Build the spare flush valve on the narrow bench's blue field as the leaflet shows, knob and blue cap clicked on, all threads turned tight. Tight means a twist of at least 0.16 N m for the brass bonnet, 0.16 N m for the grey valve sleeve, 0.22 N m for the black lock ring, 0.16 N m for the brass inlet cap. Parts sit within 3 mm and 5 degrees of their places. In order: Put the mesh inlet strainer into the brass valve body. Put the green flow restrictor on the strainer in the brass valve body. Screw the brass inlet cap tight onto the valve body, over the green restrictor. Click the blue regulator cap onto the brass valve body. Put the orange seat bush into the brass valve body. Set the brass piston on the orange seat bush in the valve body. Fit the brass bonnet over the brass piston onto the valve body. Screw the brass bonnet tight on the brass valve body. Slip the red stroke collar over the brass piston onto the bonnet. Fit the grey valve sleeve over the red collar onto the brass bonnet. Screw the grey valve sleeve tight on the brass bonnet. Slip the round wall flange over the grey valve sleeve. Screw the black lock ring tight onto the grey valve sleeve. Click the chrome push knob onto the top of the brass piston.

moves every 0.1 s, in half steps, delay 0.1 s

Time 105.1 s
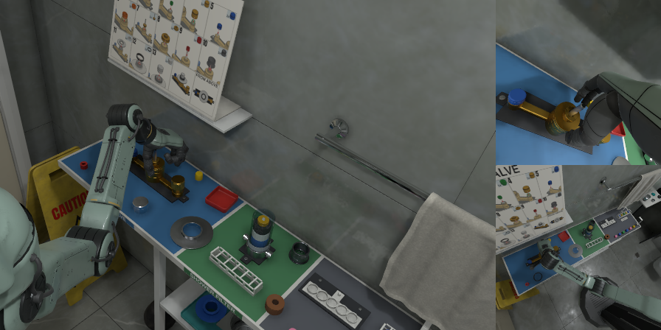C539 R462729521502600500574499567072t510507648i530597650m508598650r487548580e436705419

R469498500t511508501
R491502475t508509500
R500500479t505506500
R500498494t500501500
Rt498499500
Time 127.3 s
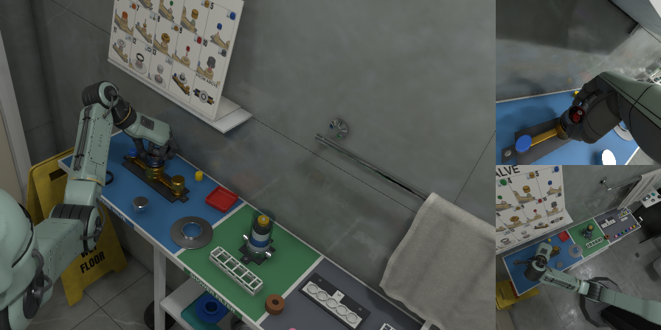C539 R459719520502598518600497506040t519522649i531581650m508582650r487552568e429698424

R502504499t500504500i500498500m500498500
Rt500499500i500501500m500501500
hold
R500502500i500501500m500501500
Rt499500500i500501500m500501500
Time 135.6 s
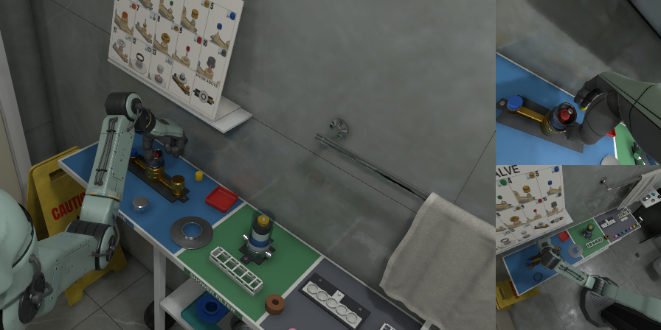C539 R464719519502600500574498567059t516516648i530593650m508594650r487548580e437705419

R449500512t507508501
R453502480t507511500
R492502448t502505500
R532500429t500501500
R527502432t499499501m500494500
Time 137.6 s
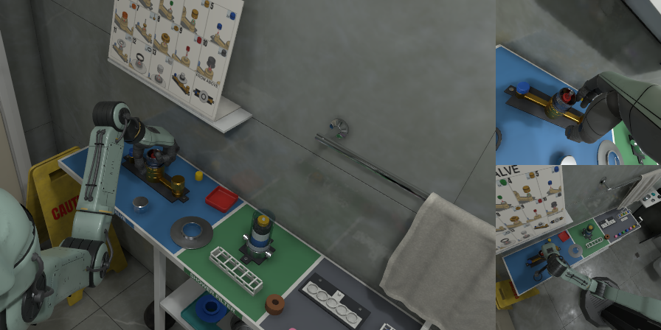C539 R460720508502600502574497567054t520520649i531594650m508592650r487548580e435712412

R532500549i500496499m500501500
R510498580i500501500
R480496576i500503501
R461498548
R466498512t508506500i500501500
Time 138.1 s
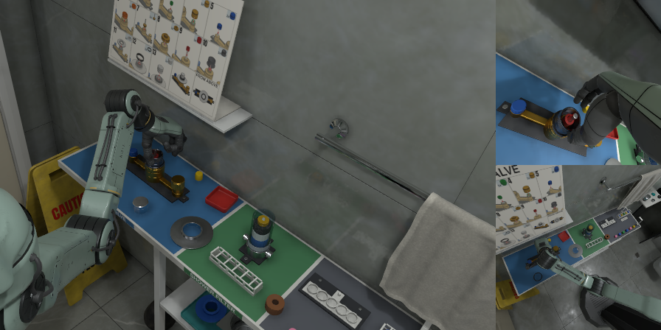C539 R462720521502600500574499567062t510512648i531592650m508593650r487548580e436703421

R483500484t511510500
R497502480t506508500
Rt503504500
R499498498t499500500
Rt497498500
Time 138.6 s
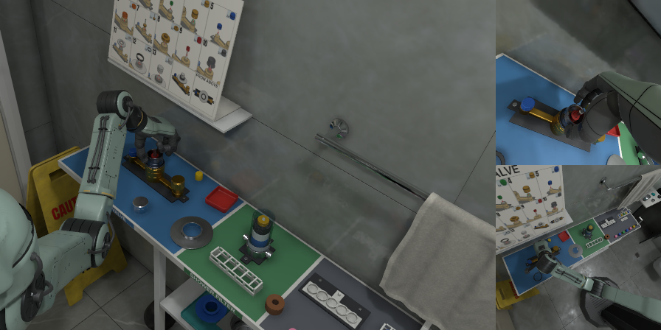C539 R459720520502600501574498567053t522521649i530593650m508593650r487548580e434704420

hold
hold
R500504500t500504500i500496500m500496500
R500508500t500505500i500495500m500495500
Rt500505500i500495500m500495500
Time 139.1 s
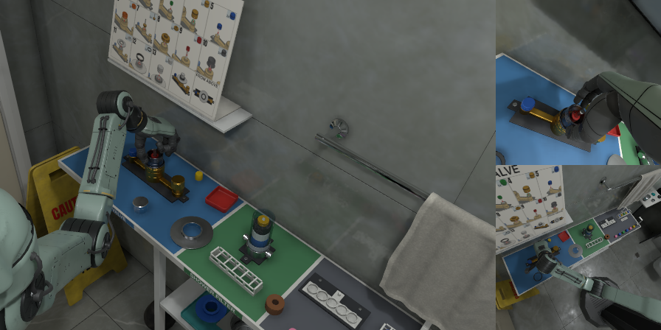C539 R459721520502600501574498567051t520521649i530591650m508591650r487548580e434704420

R500500500t500499500i500495500m500495500
Rt500499500i500495500m500495500
Ri500495500m500495500
Ri500494500m500495500
R500500500500506500500i500500499m500495500
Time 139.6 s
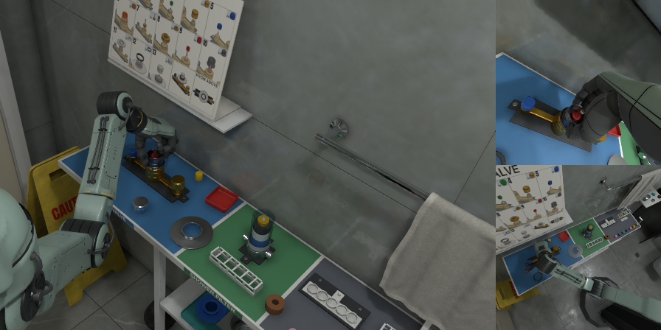C539 R459721520502600501574498567044t520521649i531583650m508583650r487548580e434704419

R499500498500534500500t501514498i499494498m500495498r500500499
R498500499500562500500t502528494i499488497m499490496r500500496
R498498501500572500500t504538489i498482495m499485493
R500498500499572498500t507535490m499484493r500500496
R500498500499564498500t509536490i497481495m500482493r500500497
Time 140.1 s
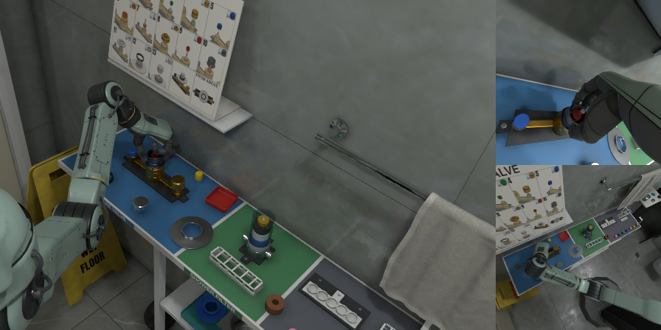C539 R458721520502600501596498528038t514525648i532582650m508582650r487548576e430697425

R500496500500556500500t511536490r500500497
R500498500500550500500t513536490m499482493r500501497
R499498498500538500500
R499496498500520500500t520536490r500501497
hold
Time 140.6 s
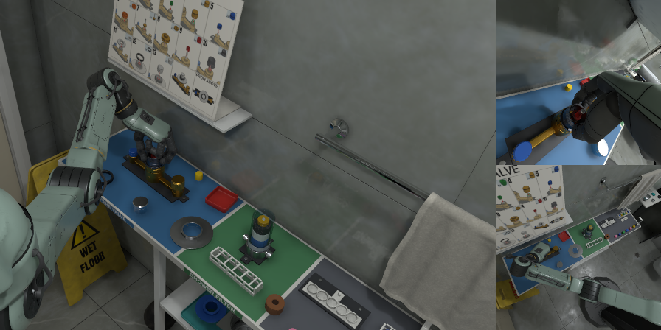C539 R459721519503600500599497485036t508525647i532581650m508581649r487549572e428680435

Rt522536489i496482494r500501497
hold
R499500502t512519497i497490497m500491497r500500499
R501502504t499500500i500499500m500499500r500499502
Rt500499500i500500501m500501500
R499498502i500501500r500500501
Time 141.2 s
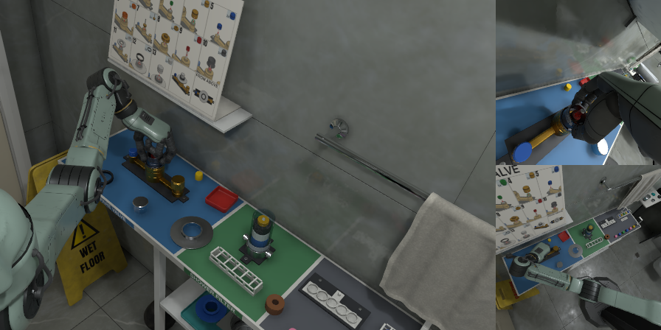C539 R459721519503600500599497484038t508525647i532581650m508581650r487550569e428679436

Rt502500500m500501500
Rt502499500i500501499
R500498500t502496500i500505500m500504500r500500501
Rt507493501i499510500m500509500r500499505
Rt508494501i498511500m501512500r500499507
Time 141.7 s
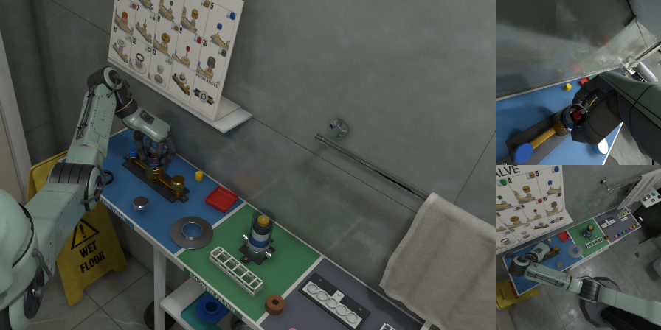C539 R459721519503600500598497483044t509522647i533585650m508585650r487550570e428679436

Rt507498501i498506500m501507500r500499507
Rt504500501i499502500
Rt503501500r500500503
Rt502501500
hold
hold
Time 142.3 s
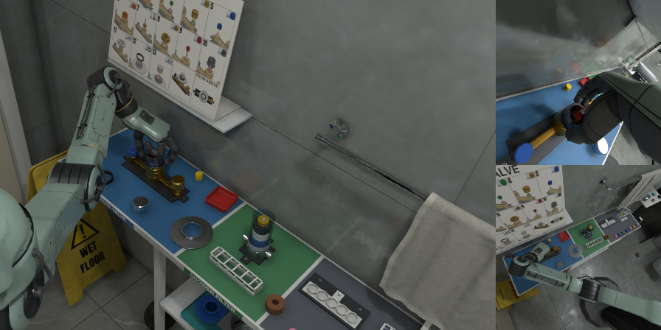C539 R458721520503600500598497483058t519518649i531594650m509595650r487549580e428679436

R498478499t500504500i500496500m500496500
R498458499500498500500t500505500i500495500m500495500
R504458499500490500500t500505500i500495500m500495500
R511472495502484501500t501500500i500499500m500499500
R519480486504480501500t501508499i500495499m500496499r500500499
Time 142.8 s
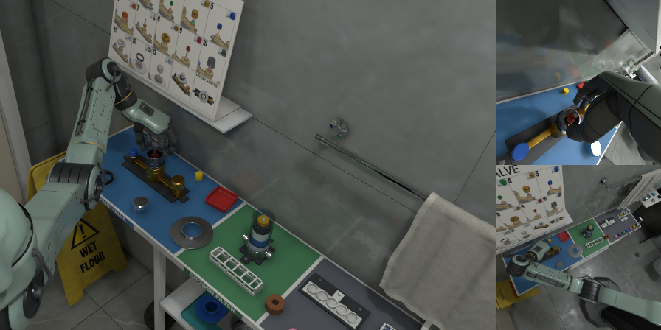C539 R459713519503600500599497488048t519522649i531589650m508590650r487549580e428678436

R527480478504476501500t500501500i500498500m500499500r500499500
R529482471506474500500t500503500i500498500m500498500r500499500
R534488459507476502500t500499500i500501500r500500501
R537494448505476503500t500499500
R540498443502476501500i500501500
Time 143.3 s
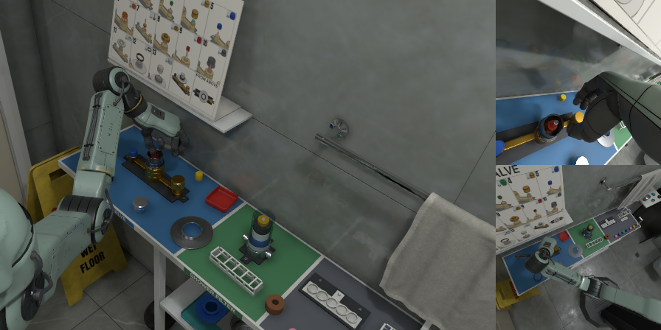C539 R467709511500600506599499511043t520525648i531587650m508587650r487548580e433694427

R544506434502474501500m500501500
R547514423502474501500
R549522414501474502500
R550528411498474501500
R550538411496472501500
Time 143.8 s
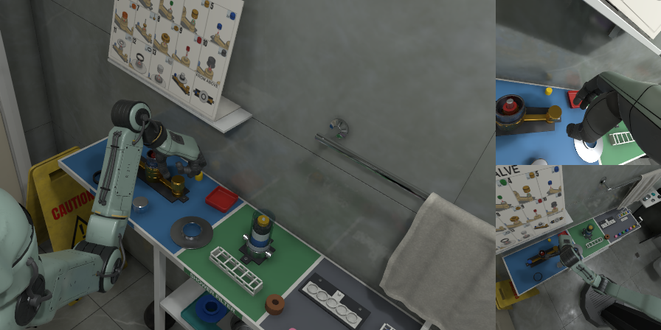C539 R481713488497600508592500538044t520525648i531588650m508588650r487548580e443716406

R549546414494470500500
R543554424492468500500
R536560436491468498500
R524556460493474498500
R512544482498480499500
